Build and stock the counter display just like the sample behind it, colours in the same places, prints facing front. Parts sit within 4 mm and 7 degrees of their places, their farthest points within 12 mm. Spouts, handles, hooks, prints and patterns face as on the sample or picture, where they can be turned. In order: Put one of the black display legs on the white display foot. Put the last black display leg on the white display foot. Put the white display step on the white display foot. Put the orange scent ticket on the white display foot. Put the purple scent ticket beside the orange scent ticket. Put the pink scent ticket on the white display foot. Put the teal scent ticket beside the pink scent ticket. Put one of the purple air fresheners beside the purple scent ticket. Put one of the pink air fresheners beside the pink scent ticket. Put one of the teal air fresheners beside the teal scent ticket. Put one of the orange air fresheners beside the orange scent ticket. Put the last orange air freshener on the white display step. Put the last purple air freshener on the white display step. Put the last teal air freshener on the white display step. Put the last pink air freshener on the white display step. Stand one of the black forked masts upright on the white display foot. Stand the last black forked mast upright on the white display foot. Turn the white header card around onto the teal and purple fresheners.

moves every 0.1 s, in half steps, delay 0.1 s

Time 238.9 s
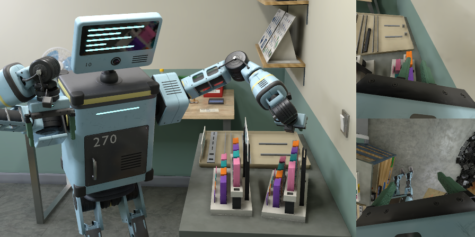C516 R404610562500600500411500454110e337590576 L615642675541557571587499451026e560581699

L472538573471496510500
L473540569473494511500e494528615
L475536560475496511500e482510592
L476534556477496509500e471484572
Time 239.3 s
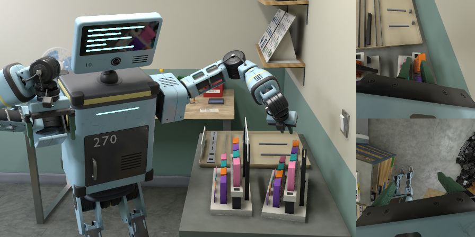C516 R404610562500600500411500454110e337590576 L610650689535572560588495454026e560584724

L474534562474496509500e458464562
L475534567473494511500e452460564
L471538575471494512500e449472567
L468542578468494513500e444478570
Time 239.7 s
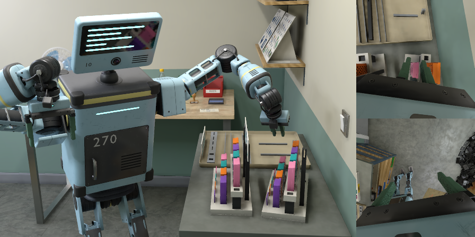C516 R404610562500600500411500454110e337590576 L604659703527586543590493458026e551578739

L466546581467494514500
L467544582466494513500
L467542582466494513500
L466542581467494514500
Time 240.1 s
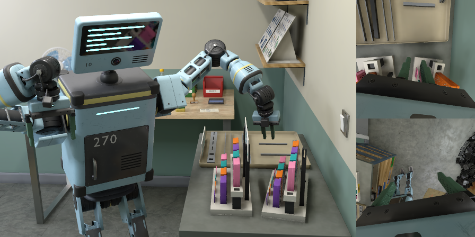C516 R404610562500600500411500454110e337590576 L598667718519595524592491462026e538575754

L469542581467494514500
L469542581466494513500
L467540582466494513500
L466540581468496513500
